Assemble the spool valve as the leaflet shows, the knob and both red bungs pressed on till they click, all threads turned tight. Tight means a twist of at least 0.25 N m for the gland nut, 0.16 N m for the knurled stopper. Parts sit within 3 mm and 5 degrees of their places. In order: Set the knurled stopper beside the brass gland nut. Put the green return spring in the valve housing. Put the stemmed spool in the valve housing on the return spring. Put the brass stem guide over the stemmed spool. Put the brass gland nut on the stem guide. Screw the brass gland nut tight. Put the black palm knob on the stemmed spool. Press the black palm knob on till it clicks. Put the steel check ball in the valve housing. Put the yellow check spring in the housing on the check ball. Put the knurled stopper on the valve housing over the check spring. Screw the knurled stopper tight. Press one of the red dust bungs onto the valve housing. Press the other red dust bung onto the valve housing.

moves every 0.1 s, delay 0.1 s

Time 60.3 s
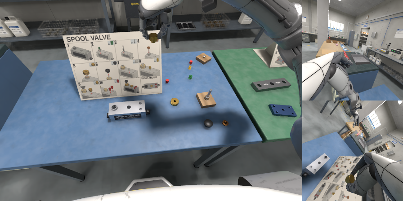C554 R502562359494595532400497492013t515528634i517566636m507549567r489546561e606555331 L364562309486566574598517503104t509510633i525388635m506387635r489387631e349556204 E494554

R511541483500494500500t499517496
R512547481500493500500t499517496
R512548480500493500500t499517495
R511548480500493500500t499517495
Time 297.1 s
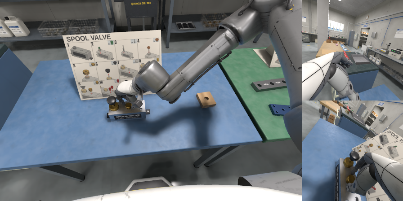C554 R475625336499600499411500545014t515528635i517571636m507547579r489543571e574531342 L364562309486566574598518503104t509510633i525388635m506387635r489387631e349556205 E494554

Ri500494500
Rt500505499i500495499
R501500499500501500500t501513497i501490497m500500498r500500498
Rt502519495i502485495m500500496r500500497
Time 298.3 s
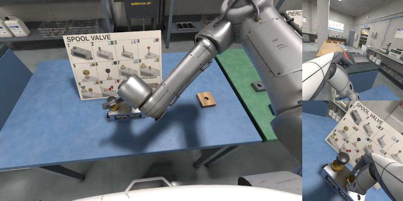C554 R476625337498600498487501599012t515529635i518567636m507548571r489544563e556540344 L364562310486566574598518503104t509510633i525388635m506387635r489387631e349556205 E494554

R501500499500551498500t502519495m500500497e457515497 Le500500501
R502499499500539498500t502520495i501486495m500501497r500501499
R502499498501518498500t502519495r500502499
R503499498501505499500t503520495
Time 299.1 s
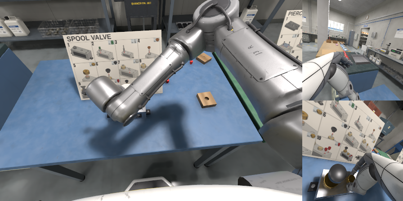C554 R476625337499600499541501591012t515530635i518567636m507549567r489547560e544544343 L364562309486566574598518503104t509510633i525388635m506387635r489387631e349556205 E494554

R500499499
hold
hold
Rt502514496i501488496
R501499499501497500500t501505499i500496499
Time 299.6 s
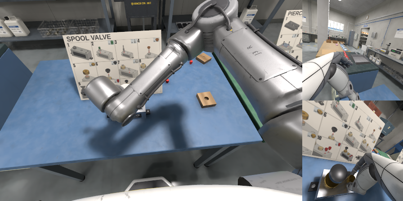C554 R475625337499600499541501591012t515530635i518568636m507549567r489547560e543544343 L364562309486566574598518503104t509510633i525388635m506387635r489387631e349556205 E494554

R501499499501484500500t500499500i500501500
R502499499500471500500
R503499499500464500500t500499500e525486502
R503499499500465500500i500501500
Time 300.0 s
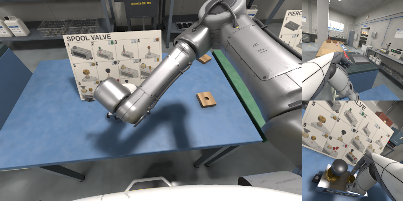C554 R475625337500600500504500600015t515528635i518569636m507549567r489547560e550541344 L364562309486566574598517503104t509510633i525388635m506387635r489387631e349556205 E494554

R502499499500478501500t500498500i500503500
Rt499497500i500504500
hold
R501499499500500500500t500499500m500499504r500498503
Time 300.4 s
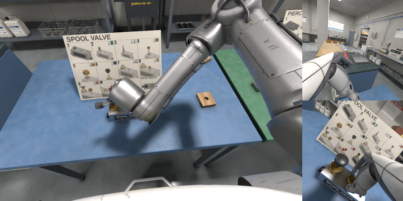C554 R475626336500600500485500599020t514525635i517573636m507549567r489547560e554539344 L364562309486566574598517503104t509510633i525388635m506387635r489387631e349556205 E494554

Rt501506499i499497499m499498513r500496511
Rt501509500i499494500r500497511
R501499500t501507500i499495500
R500499500500501500500t500501500i500496500
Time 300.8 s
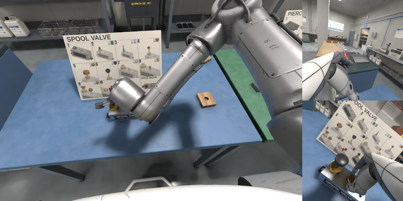C554 R476625336500600500485500599013t515529635i517570636m506547580r489543571e554539344 L364562309486566574598518503104t509510633i525388635m506387635r489387631e349556205 E494554

Rt501510497i501492497
R501500500500501500500t503527491i504478492m500500497r500500497
Rt505541483i506466484
Rt506544480i507463481m500500496r500500497
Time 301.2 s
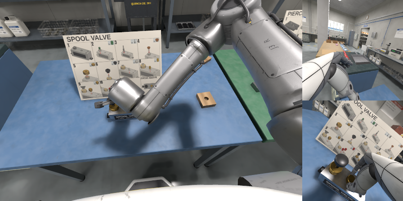C554 R476626337500600500486500599011t515530635i518567635m507547579r489544570e554539344 L364562310486566574598518503104t509510633i525388635m506387635r489387631e349556205 E494554

R500499500500501501500t505543480m500500497r500500497
Rt505543480m500500497r500500497
R501499500501501500500t505542480m500500497r500500497
Rt505542480m500500497r500501497
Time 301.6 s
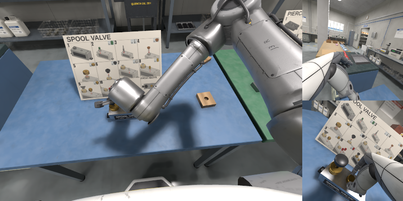C554 R475626337500600500487500599010t515530634i517567635m507547574r489544566e554540344 L364562310486566574598518503104t509510633i525388635m506387635r489387631e348556205 E494554

R500499500500501500500t505542481m500500497r500501497
Rt505542481m500500497r500501497
R501499500500502500500t505542481m500500497r500501497
R501499500501506500500t505542481m500500497
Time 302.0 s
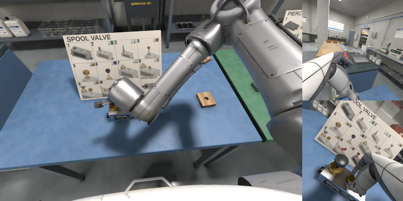C554 R475626336500600500489500599010t515530634i517567635m507547571r489545562e553540344 L364562310486566574598518503104t509510633i525388635m506387635r489387631e349556205 E494554

R501499500501510500500t505542480m500501498r500501498
R501499500500513500500t506543480m500501498r500501499e487500499
R501499500500516500500t506542480m500501499
R501499500500517500500t506542481m500501499
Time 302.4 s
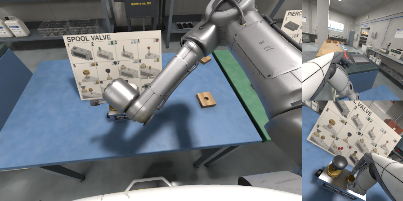C554 R476626337500600500503500600011t515530634i517567635m507548568r489546560e551541344 L364562310486566574598518503104t509510633i525388635m506387635r489387631e349556205 E494554

R501499500500516500500t506543480
R501499500501510500500t505543480
Rt506543480
Rt506543480
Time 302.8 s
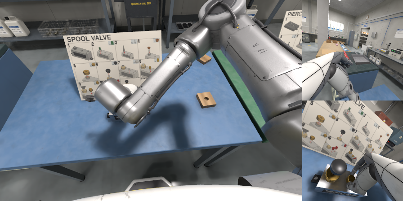C554 R476626337500600500520500598011t515530634i518566635m507549567r489546560e547543344 L364563310486566574598517503104t509510633i525388635m506387635r489387631e349556205 E494554

Rt506543480
R502499500500503500500t506543480
R502499500500507500500t506543480
R502499500500510500500t506543480
R502499500500508500500t506543480
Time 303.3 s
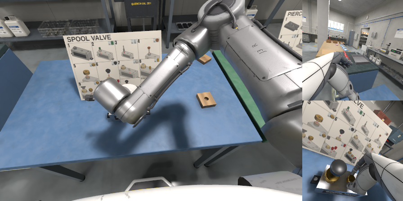C554 R476626337500600500526500597011t515530634i518566635m507549567r489546560e546544344 L364563310486566574598518503104t509510633i525388635m506387635r489387631e349556205 E494554

Rt506543480
Rt507543480
Rt507543480
R501499499500500500500t507544480
Rt507544480
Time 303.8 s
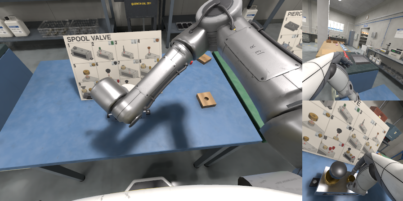C554 R476626337500600500529501596011t515530634i518566635m507549567r489546560e545544344 L364563309486566574598517503104t509510633i525388635m506387635r489387631e349556205 E494554

Rt507543480
Rt507543480
R501499499500500500500t507543480
Rt507543480
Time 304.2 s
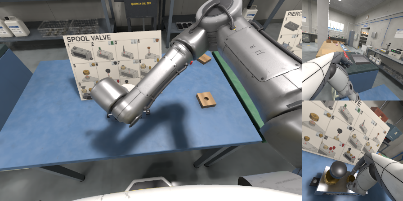C554 R475626337500600499528501596011t515530634i518566635m507549567r489546560e545544344 L364563309486566574598518503104t509510633i525388635m506387635r489387631e349556205 E494554

Rt507543480
Rt507543480
Rt506542481i505466483
R502499499500502500500t503521494i502483494
R503499499501504500500t500499500i499500500
Ri499500500
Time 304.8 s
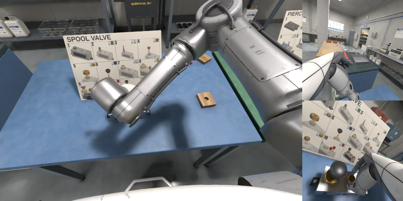C554 R476626337500600500530500596012t515529635i519567635m507549567r489546560e545544343 L364563309486566574598517503104t509510633i525388635m506387635r489387631e349556205 E494554

Ri499501500
R502499499t500501500
R502499499500501500500t500500499i500501500
Rt499496499i500505499m500500501r500499501
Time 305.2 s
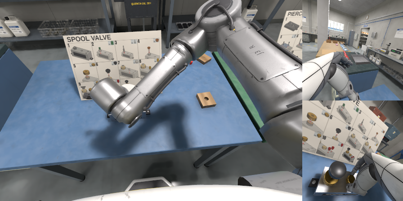C554 R476626337500600500531500595015t515527635i518569635m507549567r489546560e545544343 L364563309486566574598518503104t509510633i525388635m506387635r489387631e349556205 E494554

Rt499493499i500511500m500499505r500498505
R501490500t498491499i499513500m500498508r500499507
R501477500t499495500i499508501m500498508r500500507
R510472505500498500500t500499500i499503500m500500506r500499506
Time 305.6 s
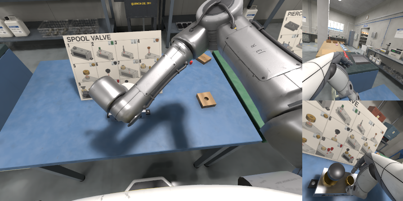C554 R476621337500600500531500595029t513519634i517581635m507547575r489545567e546541343 L364563309486566574598518503104t509510633i525388635m506387635r489387631e349556205 E494554

R523474514500495500500m500500505
R534485521500493500500r500499503e543482500
R540498525500492500500m500500502
R542504526500492500500
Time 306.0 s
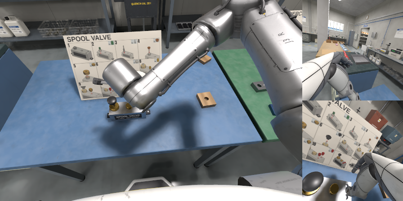C554 R489615346500600500522500598028t514520634i516581635m507547580r489544571e564534344 L364562310486566574598518503104t509510633i525388635m506387635r489387631e349556205 E494554

R542506527500492500500
R542506527500492500500e552498489
R542506526500492500500e550498486
R542506526500491500500e550498484
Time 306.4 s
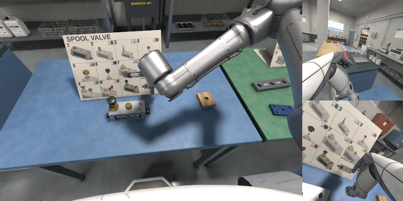C554 R507617358500600500510500600028t514520634i516581635m507547580r489544571e587533339 L364562309486566574598517503104t509510633i525388635m506387635r489387631e349556204 E494554

R543506527500491501500e547498481
R542506527501492501500
R542507528501492501500
R535507532500491500500
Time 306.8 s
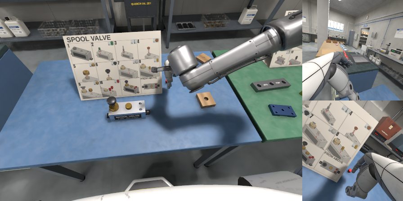C554 R525621370500600500496500600028t514520634i516582635m507547580r489544571e607534330 L364563309486566574598517503104t509510633i525388635m506387635r489387631e348557204 E494554

R524508537500489500500e516501490
R504510535501489501500e497504502
R481512529501490501500
R475514519501493501500
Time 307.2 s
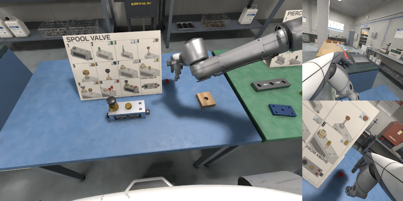C554 R527626385500600499480501598028t514520634i516582635m507547580r489544571e606535330 L364563310486566574598518503104t509510633i525388635m506387635r489387631e348556204 E494554

R484514509501497500500
R494510502501499500500
R499504499
R501501498500500501500
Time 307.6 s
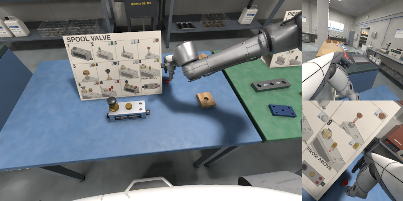C554 R523631388501600500476500597028t514520634i516582635m507547580r489544571e603539333 L364563309486566574598517503104t509510633i525388635m506387635r489387631e349557204 E494554

hold
hold
hold
R501501499
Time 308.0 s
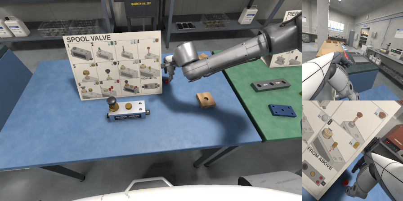C554 R523631388500600500476500597028t514520634i516582635m507547580r489544571e603540333 L364563309486566574598517503104t509510633i525388635m506387635r489387631e349556204 E494554

R501508499t501503500i500497500
R500516499t501504500i500496500
R500518499i500496500
R500515499t501503500i500496500
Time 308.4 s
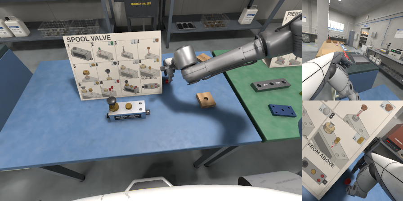C554 R522637387500600500476501597023t514523634i517578635m507547580r489544571e602544333 L364563309486566574598518503104t509510633i525388635m506387635r489387631e348556204 E494554

R501507499t501503500i500496500
Ri500496500
R501499499t500503500i499496500
Rt500503500i499496500
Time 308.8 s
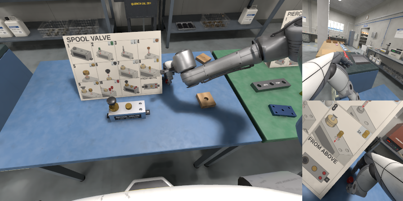C554 R522639388500600500476500597018t515526634i517574635m507547580r489544571e602546333 L364563309486566574598518503104t509510633i525388635m506387635r489387631e349557204 E494554

Ri500496500
Rt500503500i500495500
Rt500503500i500495500
Rt500503500i500495500
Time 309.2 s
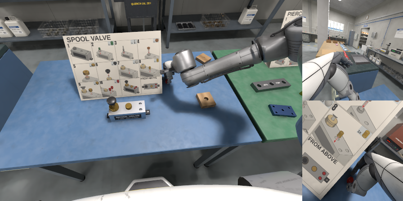C554 R522639388500600500476500597012t515529634i516569636m507547580r489544571e602546333 L364563309486566574598518503104t509510633i525388635m506387635r489387631e349556204 E494554

Rt501503500i501495500
Rt501503500i501495500
Rt501503500i501495500
Rt500503501i500495500
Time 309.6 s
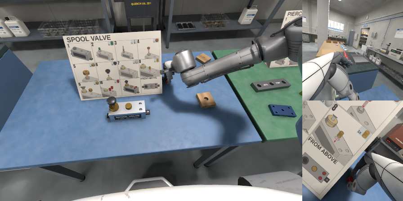C554 R522639388500600500476500597007t515532634i517564636m507547580r489544571e602546333 L364563309486566574598518503104t509510633i525388635m506387635r489387631e349556204 E494554

R501499499t500504499i500495498
Rt501514496i502487495m500500497r500500497
Rt502523492i504479491
Rt502524491i504478490m500500496r500500497
